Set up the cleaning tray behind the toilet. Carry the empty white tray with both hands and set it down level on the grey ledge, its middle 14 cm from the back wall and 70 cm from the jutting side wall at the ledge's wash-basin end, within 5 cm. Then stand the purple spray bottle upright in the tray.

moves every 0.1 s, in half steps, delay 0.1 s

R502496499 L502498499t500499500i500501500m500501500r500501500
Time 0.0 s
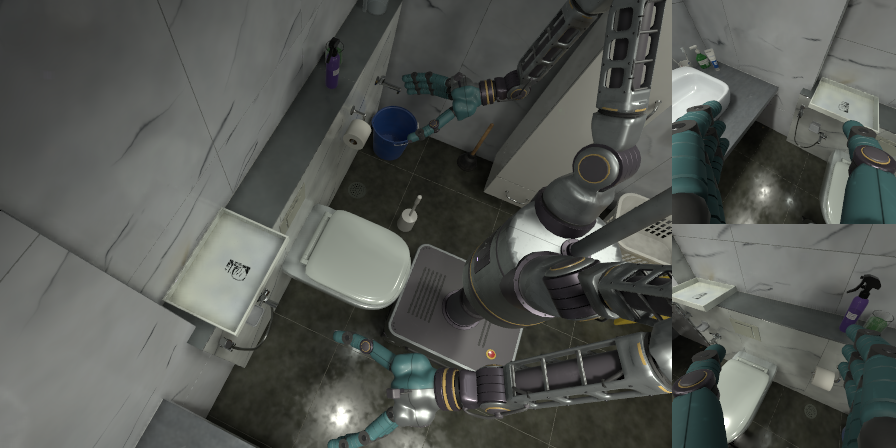C567 R583791486410543502502499600202t500381732i537616735m500616735r463616735e684645478 L518758249417555501496492600202t500620732i537383734m500383734r463383734e648617268

R494500491t500506500i500494500m500494500r500494500 L497502503t500494500i500506500m500506500r500506500
R482504478498500499500t500511500i500489500m500489500r500489500 L486508508499502498500t500488500i500512500m500512500r500512500
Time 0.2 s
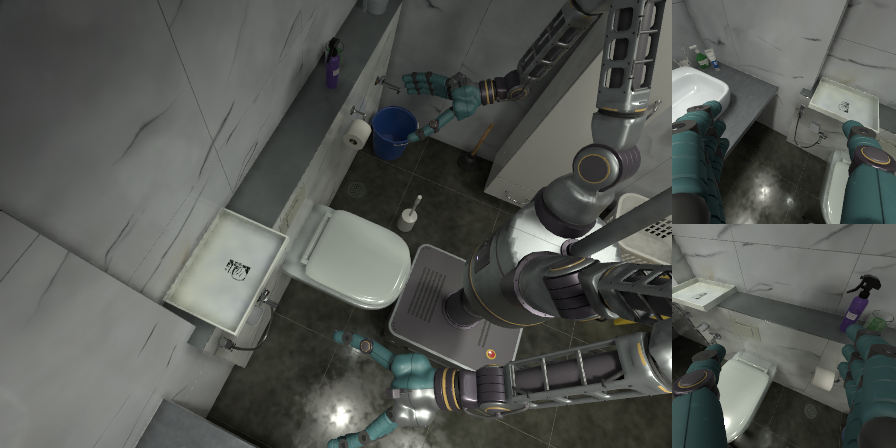C567 R583791486410543502502499600202t500381732i537616735m500616735r463616735e684645478 L517758249417556500495492600202t500619732i537384735m500384735r463384735e648617268

R462512459495498497500t500511500i500489500m500489500r500489500 L471518514499504498500t500489500i500512500m500512500r500512500
R443516443493498496500t500509499i500489499m500489499r500489499 L458528520499504496500t500491500i500511500m500511500r500511500
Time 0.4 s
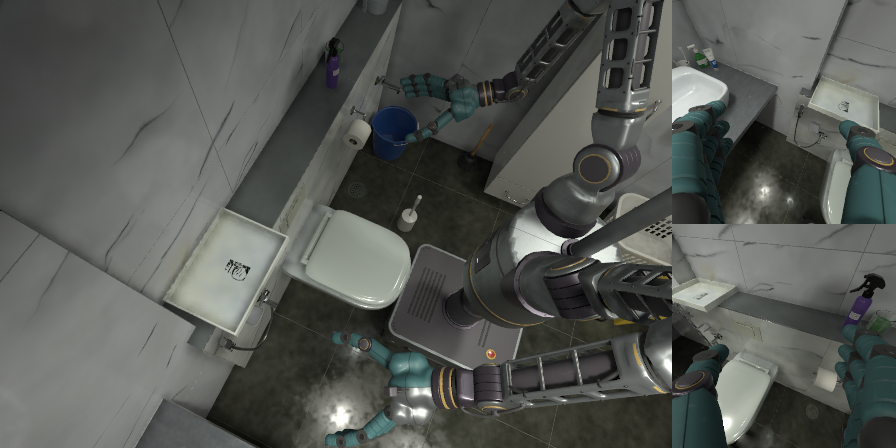C567 R579793482410544501501501600187t500391732i537606735m500606735r463606735e681646478 L515760251417556501497493600186t500609732i537395735m500395735r463395735e644618267

R431520430492498494500t500507500i500489500m500489500r500489500 L449538526498504494500t500493500i500511500m500511500r500511500
R425522423492498492500t500506500i500489500m500489500r500489500 L440542531498506494500t500494500i500511500m500511500r500511500
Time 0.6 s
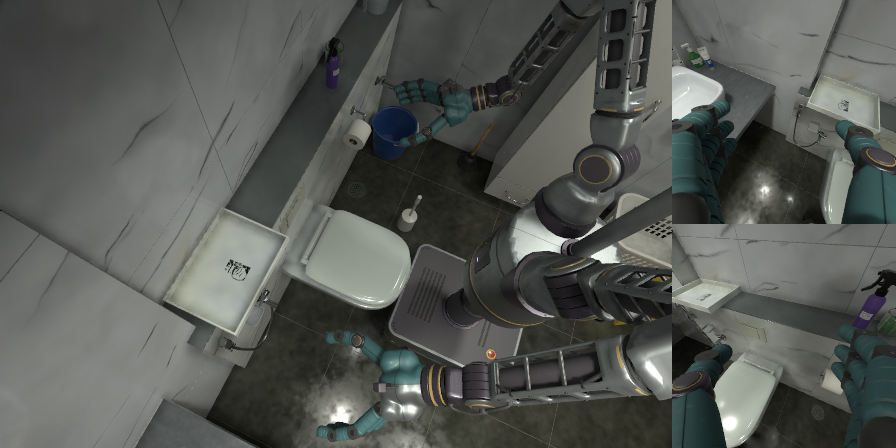C567 R574794477411545499501503600178t500394732i537601735m500601735r463601735e679646479 L511763252418557502498493600178t500606732i537399735m500399735r463399735e641619266

R425522421492498492500t500506500i500488500m500488500r500488500 L437544534496506495500t500494500i500511500m500511500r500511500
R422522420490498492500t500507500i500489500m500489500r500489500 L435546534496506495500t500493500i500511500m500511500r500511500
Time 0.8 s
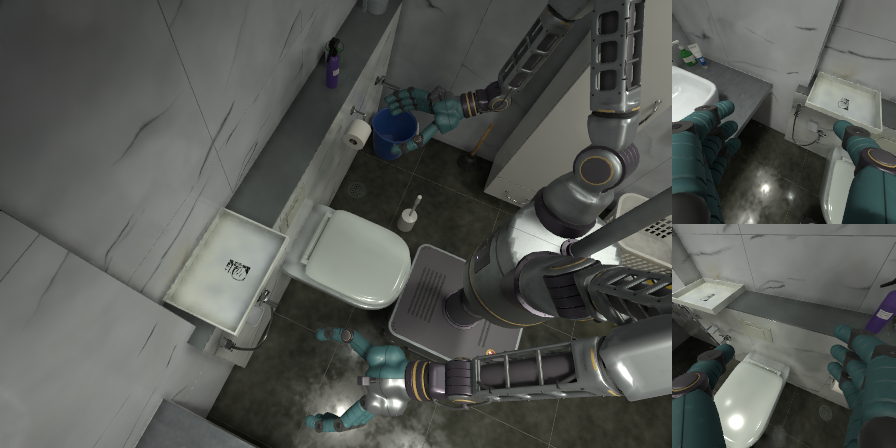C567 R564798467412548497500507600165t500399733i537592735m500592735r463592735e669649478 L502769257420560504500494600165t500601733i537408735m500408735r463408735e630622263

R422522420490498492500t500508499i500489500m500489500r500489500e427522491 L436546538496508495500t500492500i500511500m500511500r500511500
R422522420490498494500t500509499i500488500m500488500r500488500e427524489 L435546536498508494500t500491499i500511500m500511500r500511500
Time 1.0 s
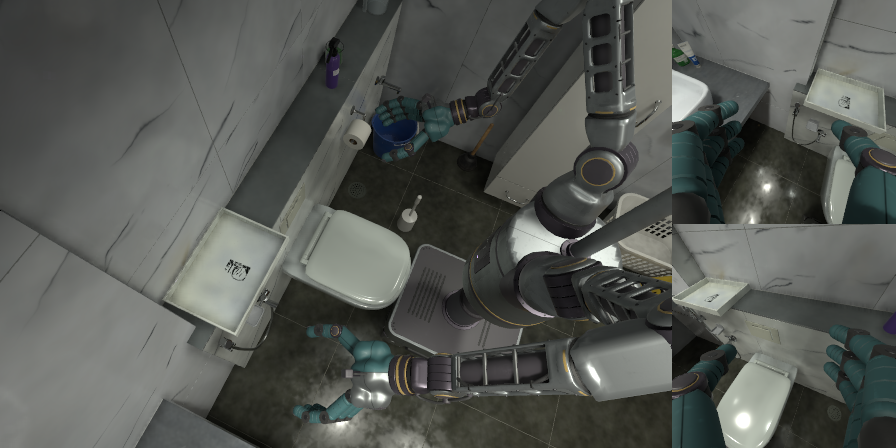C567 R556801459414550494500511599154t500403732i537585735m500585735r463585735e661651477 L495775260421562505503495600153t500597733i537415735m500415735r463415735e621625262

R423522422492498494500t500509499i500488500m500488500r500488500e423526484 L435546536498506494500t500491499i500512500m500512500r500512500
R423524422492498492500t500510500i500488500m500488500r500488500 L435546536496506495500t500490499i500512500m500512500r500512500
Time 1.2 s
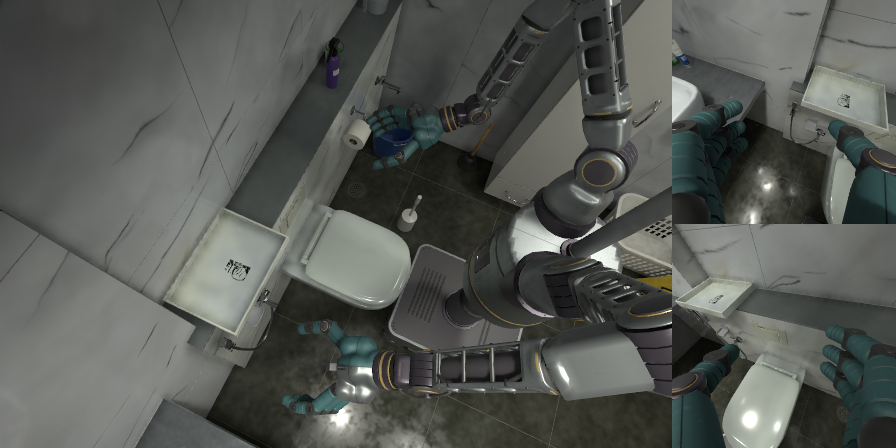C567 R548804451415552492500514599140t500409732i537577735m500577735r463577735e654653475 L489780264423564507505495600141t500591732i537422735m500422735r463422735e613629261

R421522422490498492500t500510500i500488500m500488500r500488500 L435544536496506495500t500490500i500512500m500512500r500512500
R423522422490498494500t500511500i500488500m500488500r500488500 L435544536496506495500t500489500i500512500m500512500r500512500
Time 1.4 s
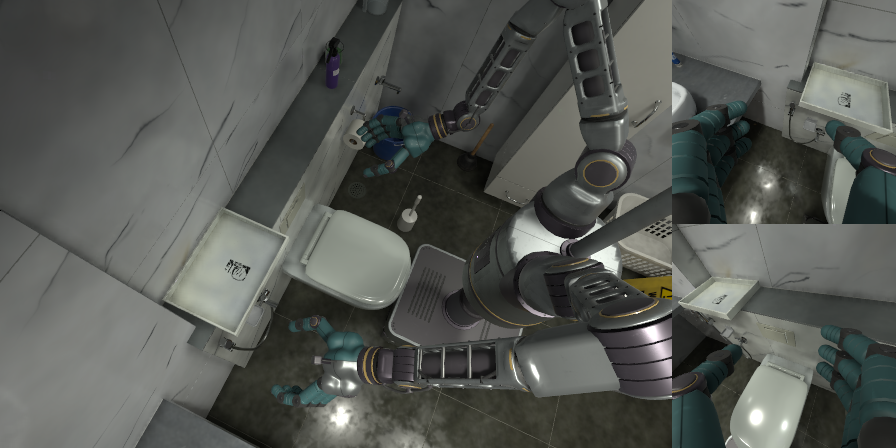C567 R541805445416553491500517599131t500413732i537572735m500572735r463572735e650654474 L483784267424565508507496600131t500587732i537428735m500428735r463428735e609631261

R423522422490496494500t500511500i500488500m500488500r500488500e427532474 L435544536496506495500t500489500i500512500m500512500r500512500
R423522422490496494500t500512500i500488500m500488500r500488500e431532473 L434544539496508495500t500489500i500512500m500512500r500512500
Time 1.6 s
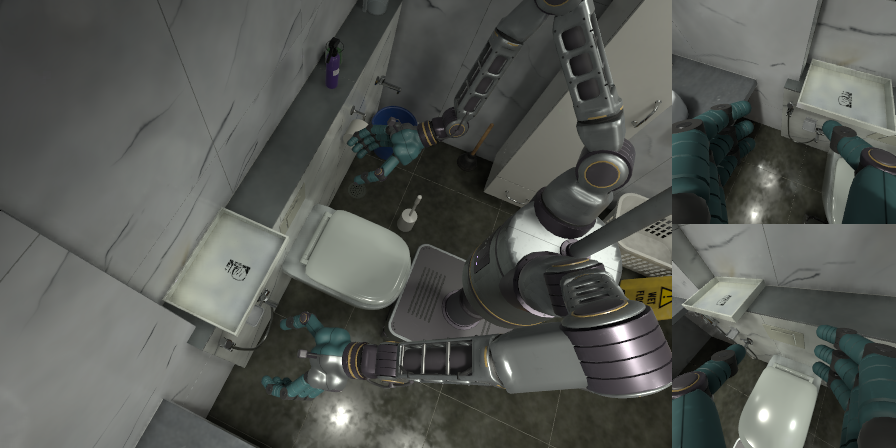C567 R531809435417555487499521598114t500420732i537563735m500563735r463563735e639658470 L475790271426567509510497599114t500580732i537437735m500437735r463437735e598637262

R421522424490498492500t500512500i500488500m500488500r500488500e432534471 L435544536496506495500t500489500i500512500m500512500r500512500
R423522422490498494500t500511500i500488500m500488500r500488500e431534467 L435544536496506495500t500489500i500512500m500512500r500512500
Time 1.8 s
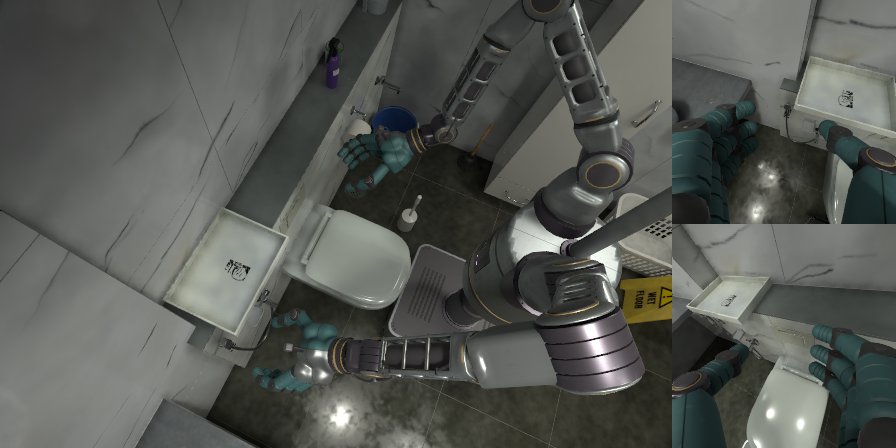C567 R523812427419556484498525597100t500427732i537556735m500556735r463556735e632661467 L468795275428569511512498599101t500573732i537444735m500444735r463444735e591642263

R423522423492498494500t500512500i500488500m500488500r500488500 L435544536496506495500t500488500i500512500m500512500r500512500
R423524423492498494500t500512500i500489500m500489500r500489500e422524434 L435546536496506495500t500488500i500511500m500511500r500511500
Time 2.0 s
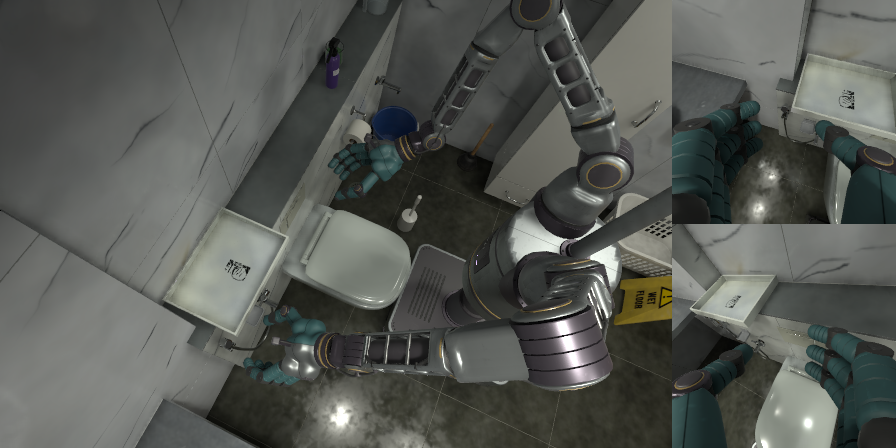C567 R515815419420558482498528596087t500434732i537548735m500548735r463548735e625665463 L461801279430571511515498599087t500567732i537451735m500451735r463451735e584646264

R421520424490498494500t500512500i500495500m500495500r500495500e419518416 L433544537497506497500t500488500i500506500m500506500r500506500
R421522424490498494500t500512500i500496500m500496500r500496500e419518408 L433544537499506496500t500488500i500504500m500504500r500504500
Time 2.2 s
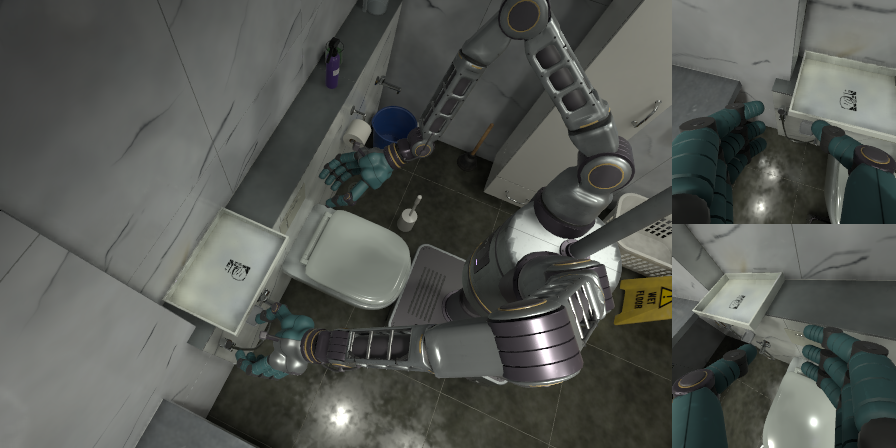C567 R507818411422559479498532595074t500441732i537543735m500543735r463543735e617666455 L454806283432572513517499599074t500560732i537457735m500457735r463457735e578652265

R422522426492498492500t500512500e426524412 L435544534496506495500t500488500
R421522424492500492500t500512500e431530415 L437542534496506495500t500488500
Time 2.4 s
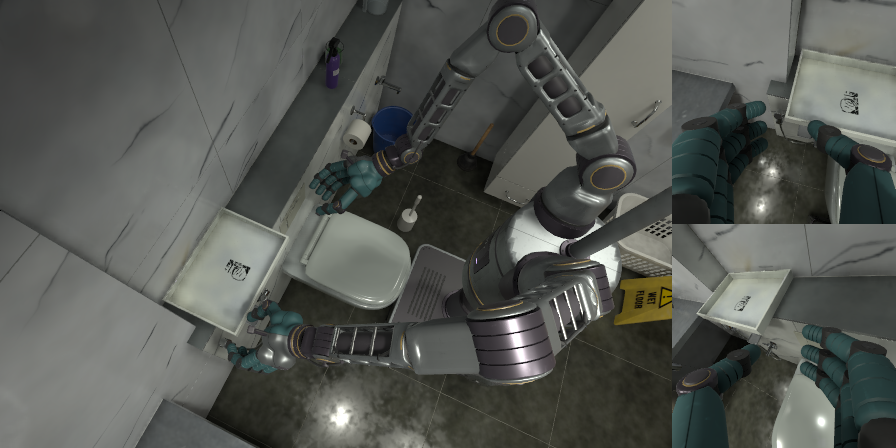C567 R499820403424560476498535594066t500447732i537542735m500542735r463542735e610669447 L447811286434574514519499598066t500553732i537458735m500458735r463458735e572658266

R427520429492500494500t500502500i500498500m500498500r500498500e441536429 L443538534497506497500t500498500i500502500m500502500r500502500
R433518435493500496500t500507498i500495499m500495499r500495499e449536433 L451532526498504499500t500493498i500505499m500505499r500505499
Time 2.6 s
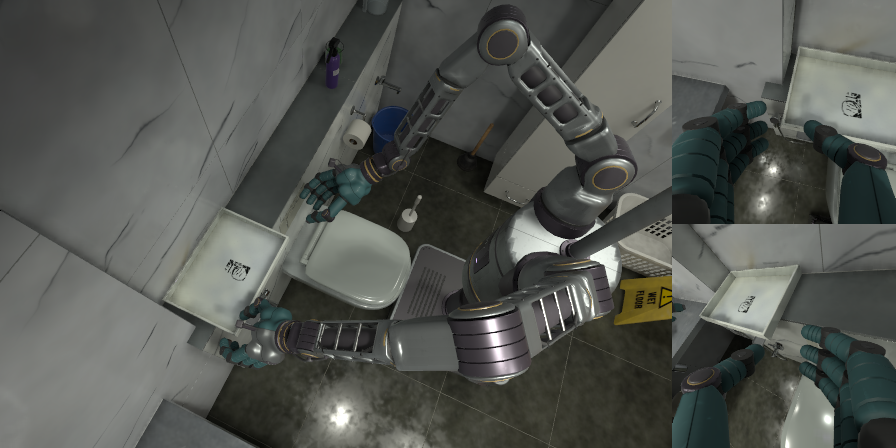C567 R492823397425561474499538593061t500452732i537541735m500541735r463541735e607670444 L442815289436576514521499598061t500548732i537459735m500459735r463459735e569661267

R447512450495500497500t500504500i500500499m500500499r500500499e459532447 L464522520498504499500t500496500i500501500m500501500r500501500
R463506462496500499500t500506499i500499499m500499499r500499499e470526465 L475512515t500494499i500501499m500501499r500501499
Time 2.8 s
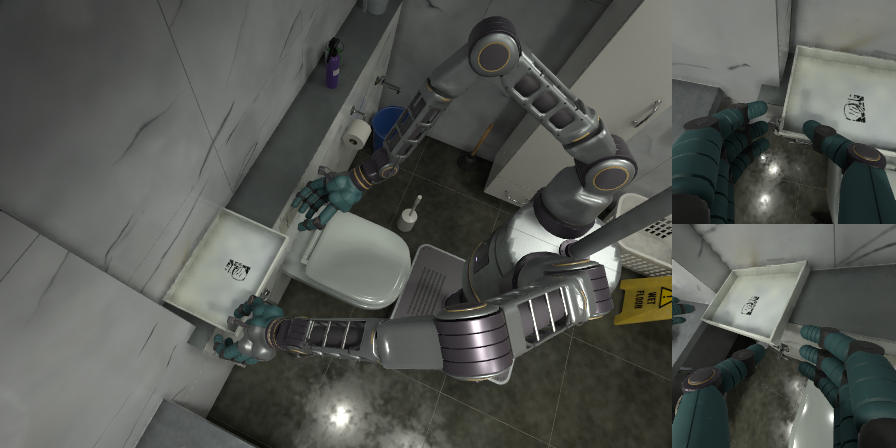C567 R485825391426561472499540591057t500454731i537539734m500539734r463539734e603673438 L437819291437576515523500597057t500546731i537461734m500461734r463461734e565666267

R480500481t500501501i500503501m500503501r500503501 L486504508t500491498i500503499m500503499r500503499
Lt500499500i500498500m500498500r500498500
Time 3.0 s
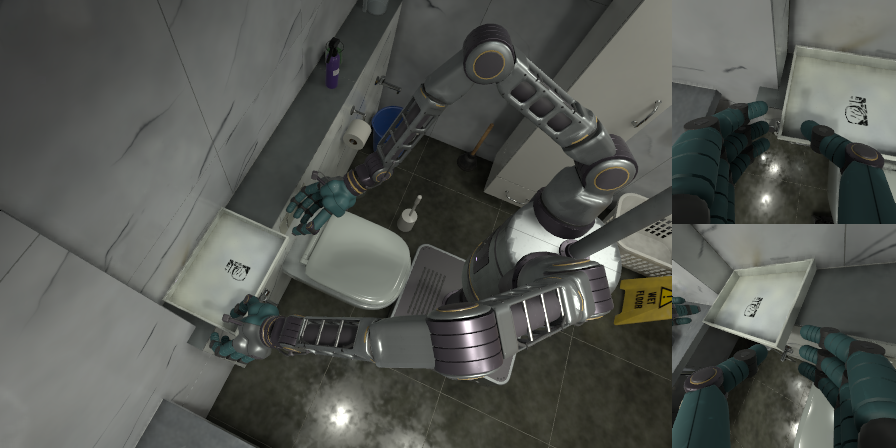C567 R482826387427562471499541591054t500457731i537539734m500539734r463539734e600675434 L434820293438577515524500597054t500543731i537461734m500461734r463461734e563669268

R501496504500500500500
hold
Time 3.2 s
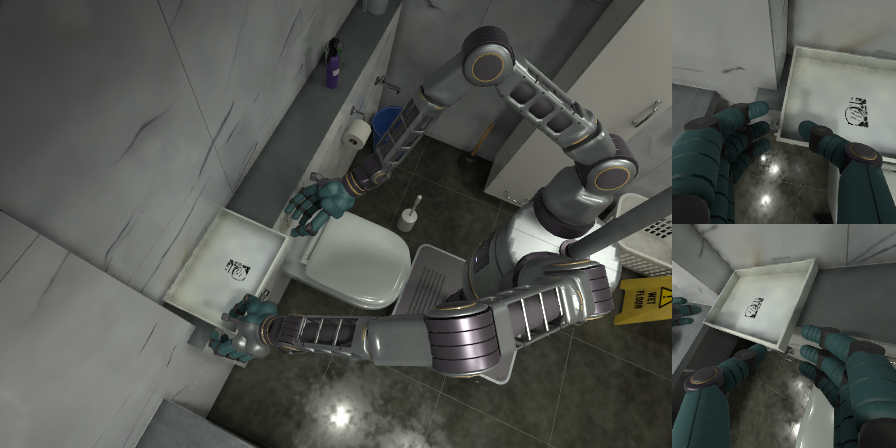C567 R482826387427562471499542591057t500456732i537541735m500541735r463541735e599676433 L434821293438577515523500597052t500541731i537461734m500461734r463461734e562670269

L504494499500500500500t500502501
Rt500501500
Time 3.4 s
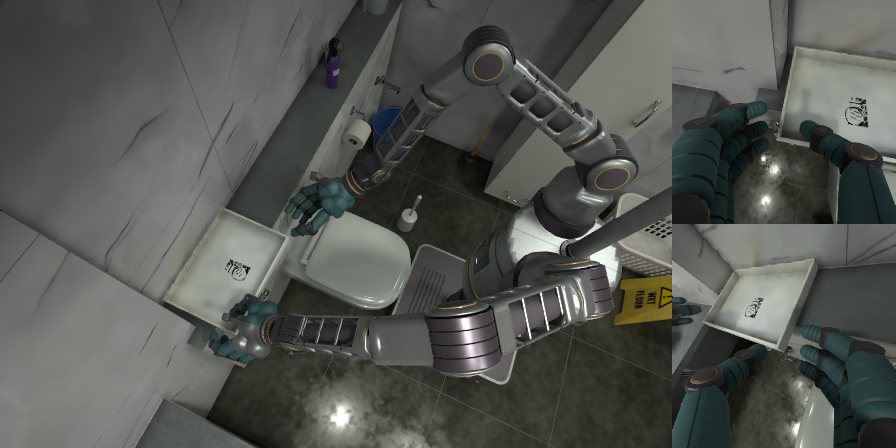C567 R482826387427562471499542591057t500456732i537541735m500541735r463541735e599676433 L434820293437577515523500597055t500542731i537460734m500460734r463460734e562670268

hold
hold
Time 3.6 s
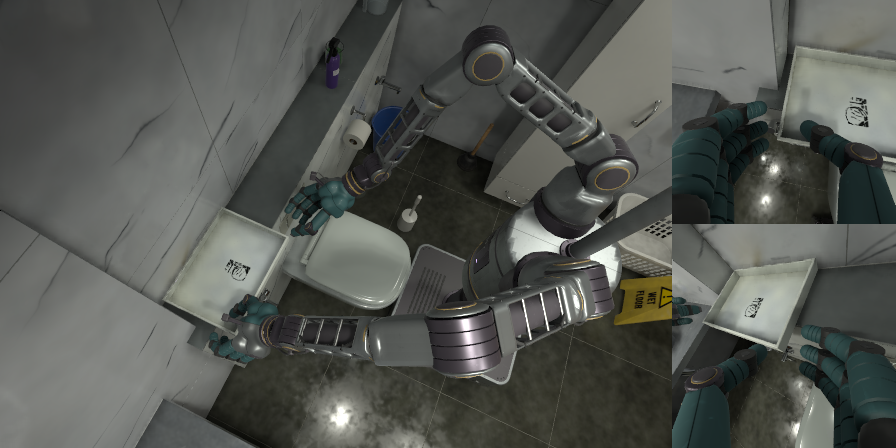C567 R481826387427562471499542591057t500456732i537541735m500541735r463541735e599676433 L434820293438577515523500597055t500543732i537460734m500460734r463460734e562670268

hold
R504494501 L505492503
R505492503 L505490503
hold
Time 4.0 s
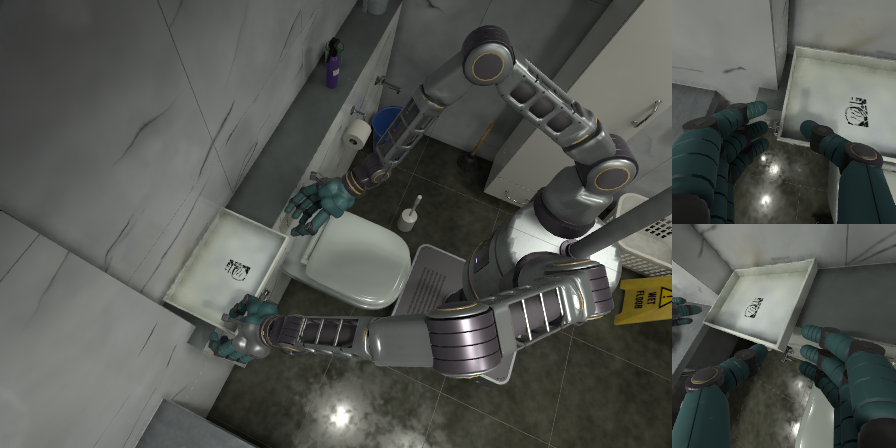C567 R482826387427562471499542591056t500457732i537541735m500541735r463541735e599676433 L434820293438577515523500597055t500543732i537460734m500460734r463460734e563669268

hold
hold
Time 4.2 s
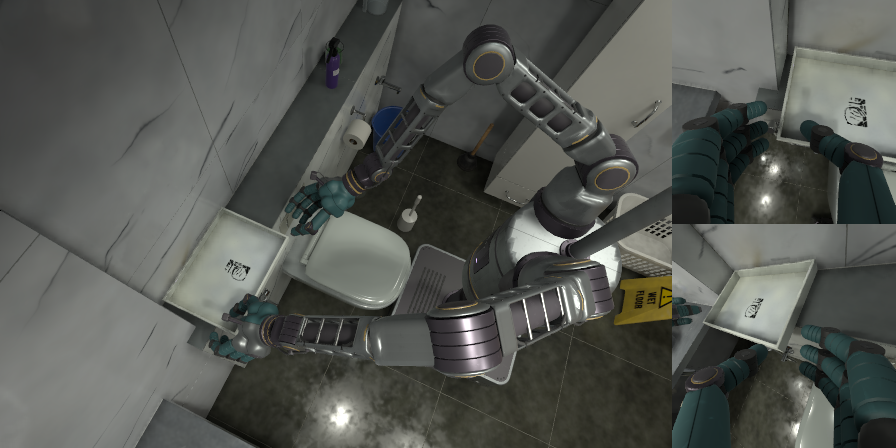C567 R482825387427562471499542591056t500457732i537541735m500541735r463541735e599676433 L434820293438577515523500597055t500543732i537460734m500460734r463460734e563669268

L502496501
hold
R498502499t500505500i500494500m500494500r500494500 L499502502t500495500i500504500m500504500r500504500
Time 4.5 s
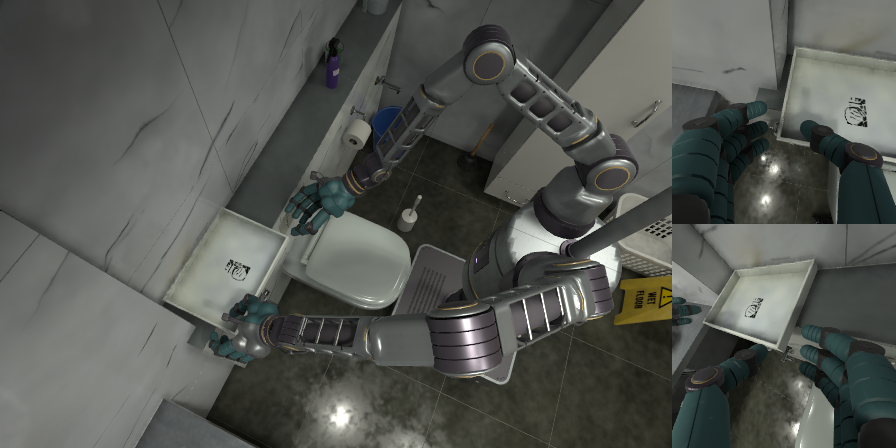C567 R482826387427562471499542591056t500457732i537541735m500541735r463541735e599676433 L434820293438577515523500597055t500543732i537460734m500460734r463460734e563669268

R487512497 L488516503
R474522497t500505500i500494500m500494500r500494500 L476530504500502500500t500495500i500504500m500504500r500504500
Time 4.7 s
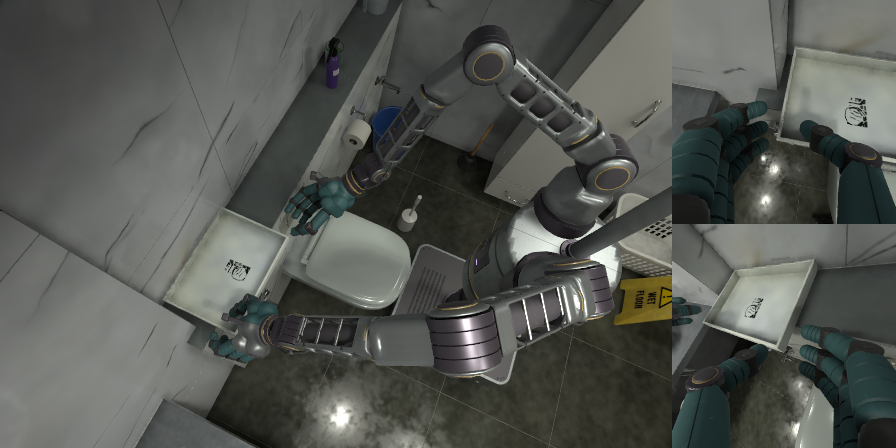C567 R481827387427562471499542591049t500460732i537537735m500537735r463537735e598677433 L433821293438577515523500597050t500540732i537462734m500462734r463462734e561671268

R465528495t500505500i500495500m500495500r500495500 L468538505t500495500i500504500m500504500r500504500
R464528491501502502500t500503499i500498499m500498499r500498499 L468538505t500496500i500504500m500504500r500504500
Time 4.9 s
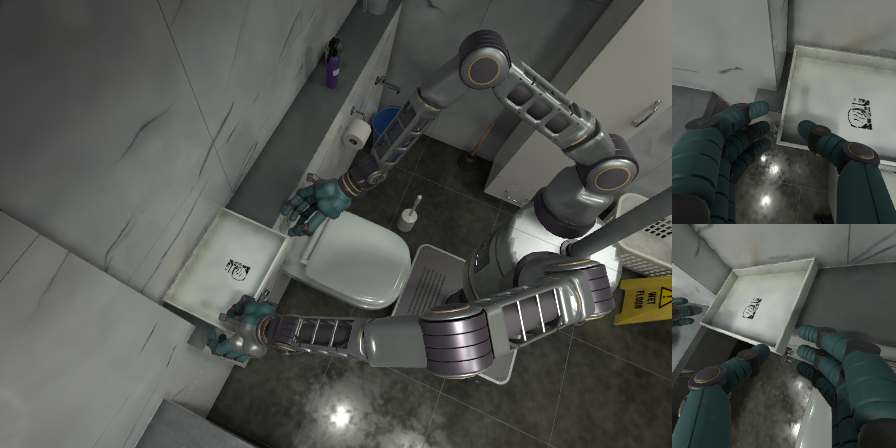C567 R477830386427562471499542591044t500462732i537534735m500534735r463534735e596681433 L430826294438577516524500597045t500538732i537464734m500464734r463464734e559676267

R468526490t500507498i500496499m500496499r500496499 L471534508t500497500i500504500m500504500r500504500
R472524489t500501500i500499500m500499500r500499500 L472532505t500496499i500501500m500501500r500501500
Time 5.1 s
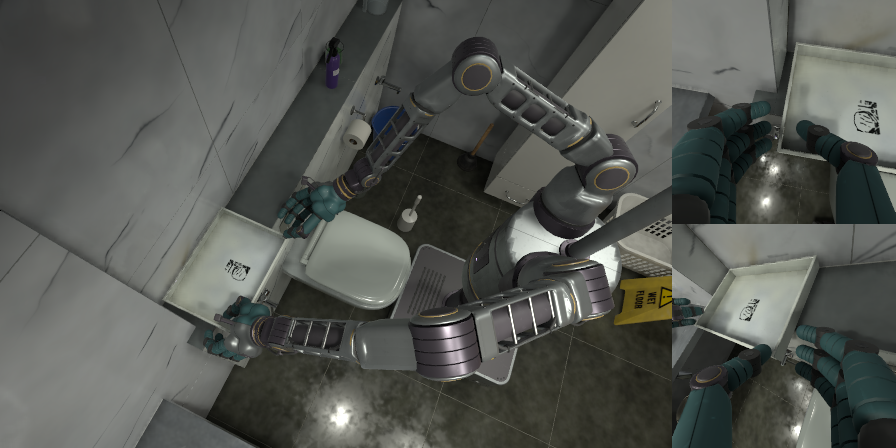C567 R473833385427562471499542591040t500465731i537533734m500533734r463533734e594685431 L426830294439577516525500597040t500535732i537467734m500467734r463467734e556681267

R472522489t500504499i500497500m500497500r500497500 L473530507t500499500i500501500m500501500r500501500
R472520489t500499501i500500501m500500501r500500501e482546495 L475530509t500497499
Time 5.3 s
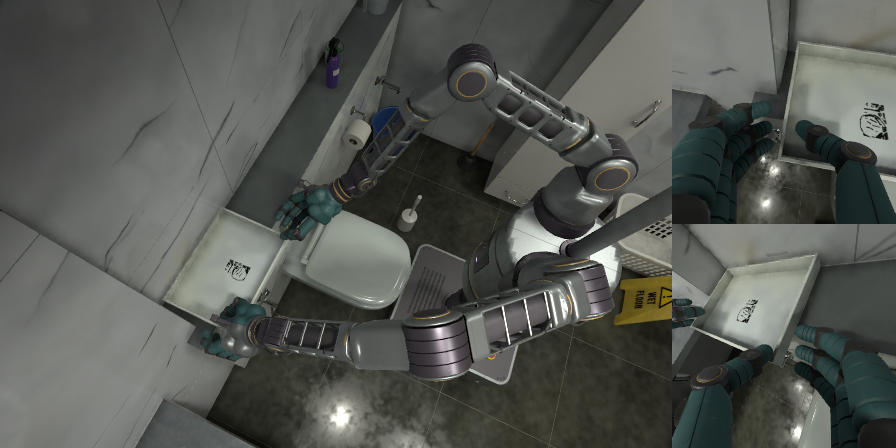C567 R470836384427562471499542591038t500466731i537532734m500532734r463532734e592689429 L423834295438577516525500597039t500534731i537467734m500467734r463467734e554686268

R477518490t500502500i500499500m500499500r500499500e485542498 L477526508t500494499i500503500m500503500r500503500
R484512494t500499501i500501500m500501500r500501500e488532495 L485516506t500500501i500499500m500499500r500499500
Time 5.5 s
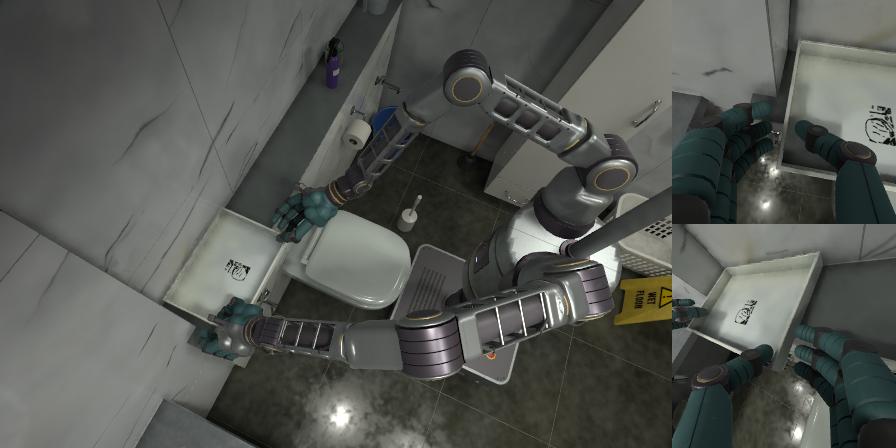C567 R467839383427562472500541591037t500466731i537531735m500531735r463531735e591692429 L421837295438577516524500597036t500532731i537468734m500468734r463468734e552690268

Re490520494 L495504505t500498500i500501500m500501500r500501500
Lt500504501i500500501m500500501r500500501
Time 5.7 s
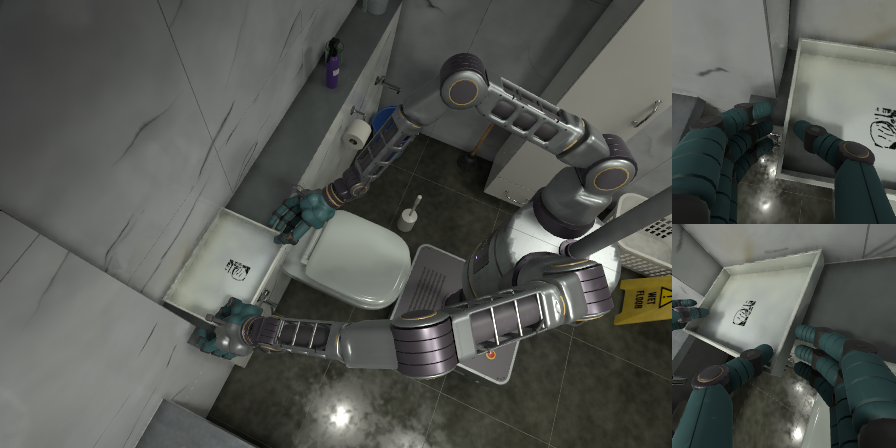C567 R465840382427562472500541591037t500466732i537531734m500531734r463531734e590694429 L419838296438577516524500597036t500532731i537468734m500468734r463468734e552691269

hold
Rt500505500i500495500m500495500r500495500 L502494501t500496500i500504500m500504500r500504500
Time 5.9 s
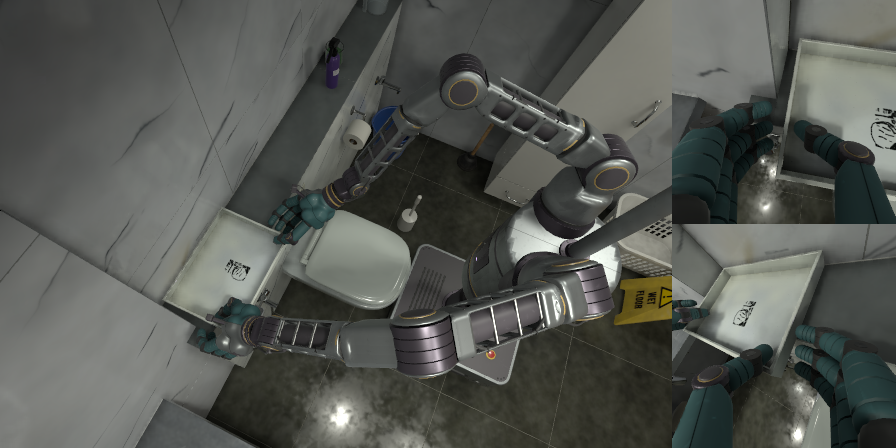C567 R466839382426561472500541591038t500466732i537532734m500532734r463532734e590693429 L420838296438577516524500597037t500533732i537468735m500468735r463468735e552691269

Lt500496501i500506500m500506500r500506500
Rt500505500i500495500m500495500r500495500 Lt500495500i500506500m500506500r500506500
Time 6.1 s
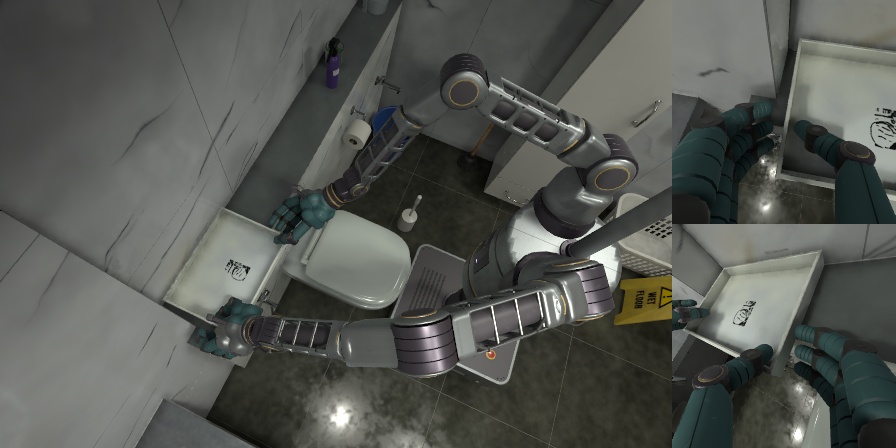C567 R466839382426561472500541591031t500469732i537528735m500528734r463528734e590693429 L419838296438577516524500597031t500531732i537471735m500471735r463471735e551691269

Rt500505500i500495500m500495500r500495500 Lt500495500i500505500m500505500r500505500
Rt500505500i500495500m500495500r500495500 Lt500495500i500506500m500506500r500506500
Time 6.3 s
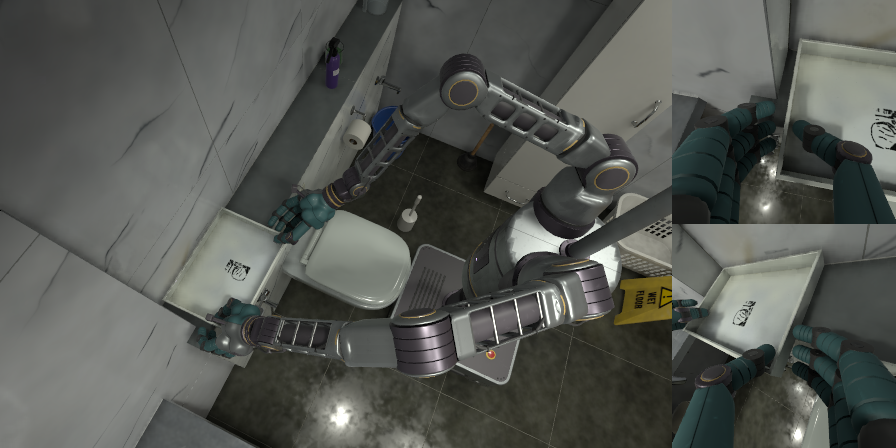C567 R466839382426561472500541591027t500471732i537526734m500526734r463526734e590693429 L419838296438577516524500597026t500528732i537475735m500475735r463475735e551691269

Rt500505500i500495500m500495500r500495500 Lt500495500i500506500m500506500r500506500
Rt500505500i500495500m500495500r500495500 Lt500495500i500505500m500505500r500505500
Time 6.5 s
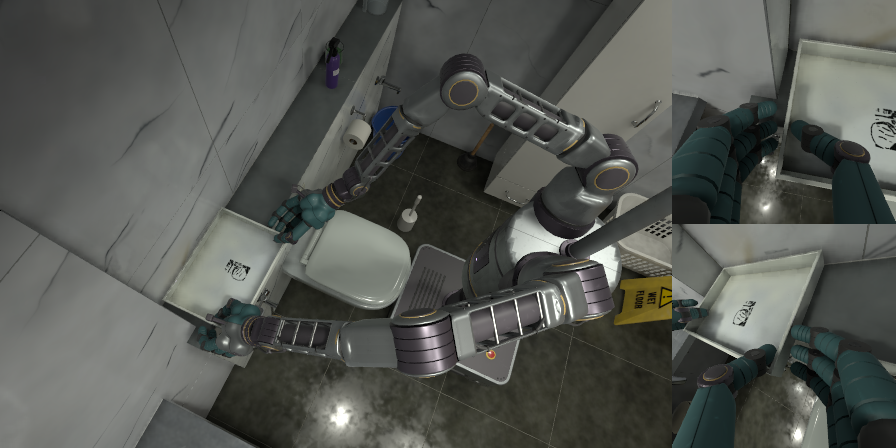C567 R466839382426561472500541591021t500474732i537523734m500523734r463523734e590693428 L419838296438577516524500597019t500525732i537478735m500478735r463478735e551691269

Rt500499500i500495500m500495500r500495500 Lt500495500i500506500m500506500r500506500
Ri500495500m500495500r500495500 Lt500495500i500506500m500506500r500506500
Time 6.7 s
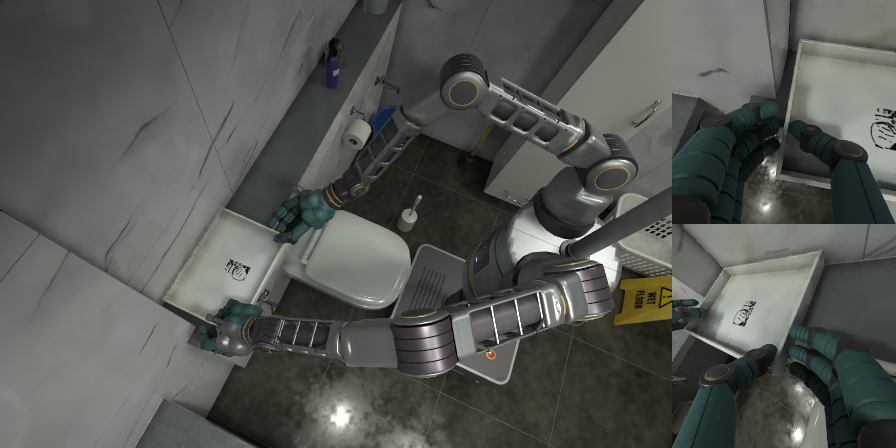C567 R466839382426561472500541591018t500475732i537521735m500521735r463521735e590693428 L419838296438577516524500597015t500523732i537480735m500480735r463480735e551691269

Ri500495500m500495500r500495500 Lt500499500i500506500m500506500r500506500
Ri500495500m500495500r500495500 Lt500501500i500506500m500506500r500501500
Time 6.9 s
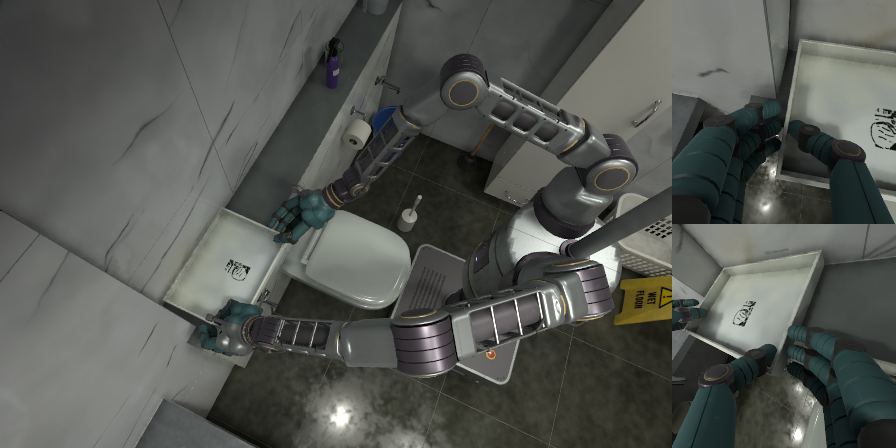C567 R466839382426562472500541591016t500473732i537518735m500518735r463518735e590693428 L419838296438577516524500597009t500521732i537484735m500484735r463483735e551691269

Ri500495500m500495500r500495500 Li500506500m500506500
Ri500499500m500500499r500495500 Lt500495498i500502499m500502499r500504498
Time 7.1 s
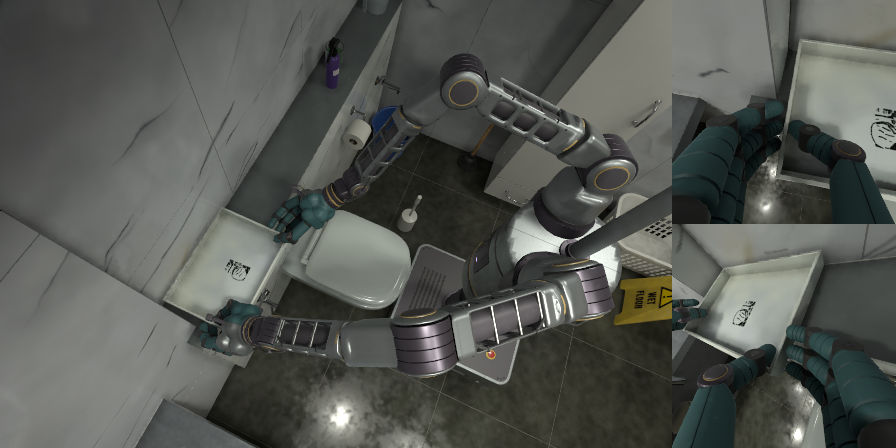C567 R466839383426562472500541591015t500472732i537515735m500515735r463514735e590693429 L419838296438577516524500597006t500523732i537488735m500488735r463483735e551691269

Ri500501500m500501500r500495500 Lt500487495i500503497m500503497r500508497
Rt500508497i500496498m500496498r500498498 Lt500481492i500506496m500507496r500511496
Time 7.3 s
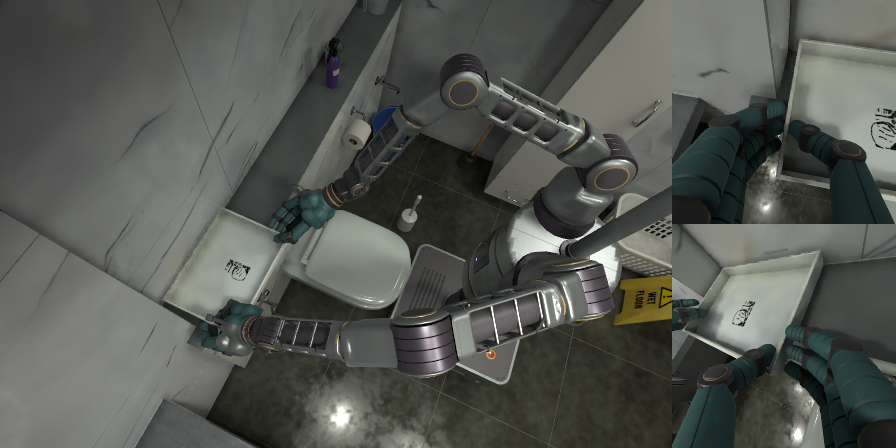C567 R466839383426562472500541591015t500472732i537515735m500515735r463513735e590693428 L419838296438577516524500597005t500522732i537490734m500488735r463484735e551691269

Rt500515495i500491497m500491498r500495497 Lt500481492i500506497m500508496r500512496
Rt500520492i500489496m500488496r500492496 Lm500509496r500513495
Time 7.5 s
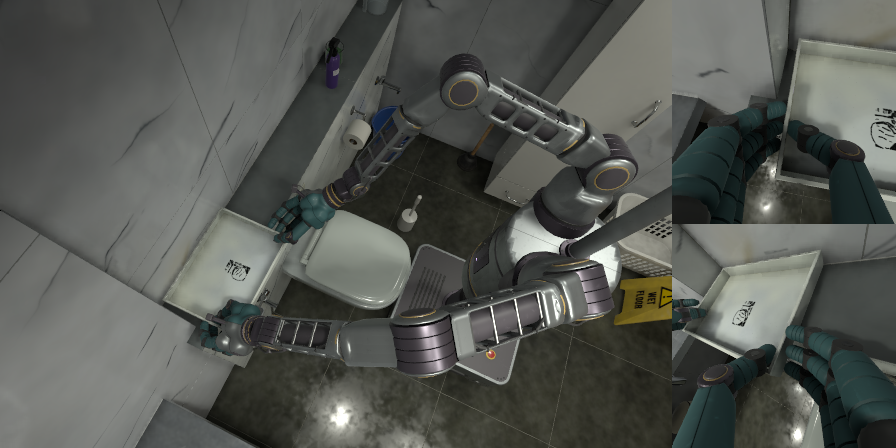C567 R466839383426562472500541591012t500474732i537514734m500514734r463512734e590693428 L419838296438577516525500597002t500519731i537494731m500488734r463484735e551691269

Rt500516494i500491497m500491497 Lt500484493
Rt500517493i500491496m500491496
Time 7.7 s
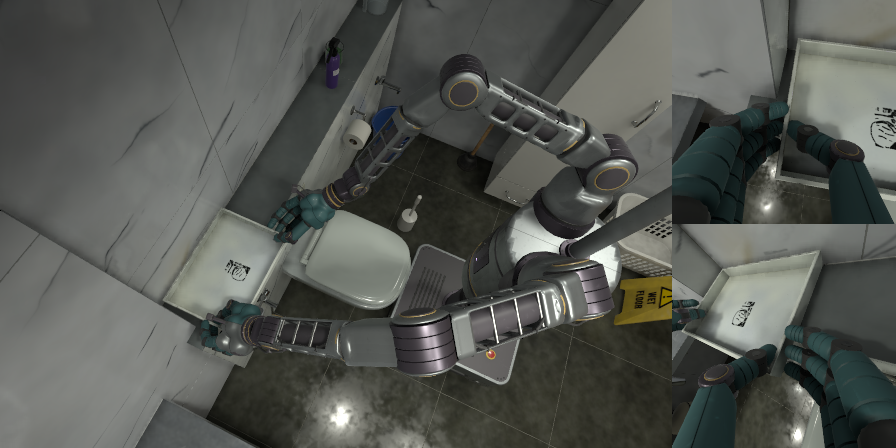C567 R465839383426562473500541591011t500475731i537513734m500514734r463512734e590693427 L420838296438577516525501597002t500518731i537496731m500488734r463484735e551691269

Rt500518493i500490496m500490496r500492496
hold
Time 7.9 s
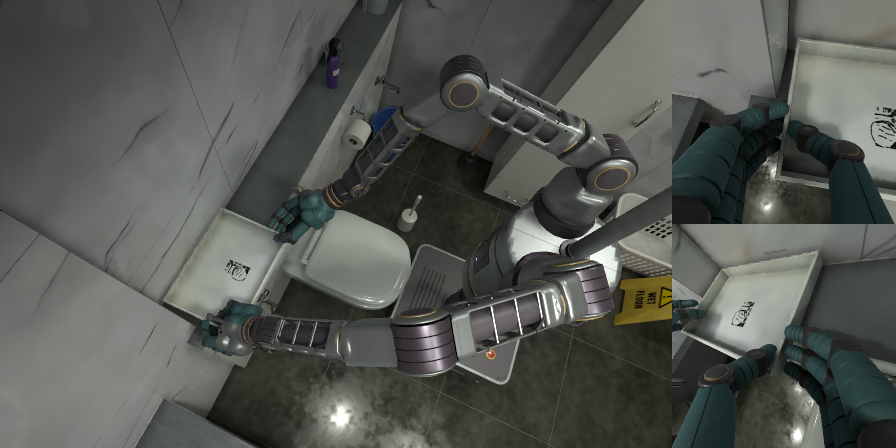C567 R465839383426562473501541591010t500475731i537513734m500513734r463512734e590693427 L420838296438577516525501597002t500518731i537496731m500488734r463484735e551691269

hold
R511480503499496502500 L509478502503498503500
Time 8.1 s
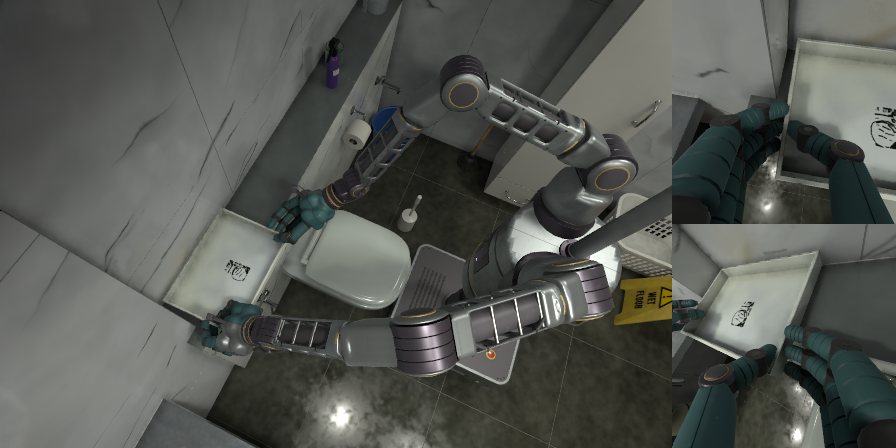C567 R465839383426562473501541591010t500475731i537513734m500513734r463511734e590693426 L420838296438577516525501597002t500518731i537496731m500488734r463484735e551691269

R518464505499496504500 L516462506504498505500
R522450506500498506500 L521446509504498507500
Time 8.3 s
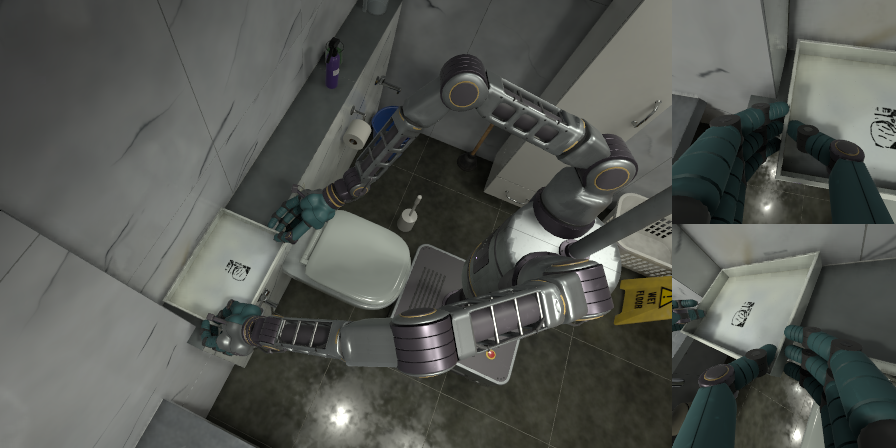C567 R466837383426561473500540592010t500475731i537513734m500513734r463511733e591690427 L421836296437576516525500597002t500519731i537496731m500488734r463484735e553688270

R526446505502498506500 L523442508504498507500
R522452506502496508500r500494498 L519448507
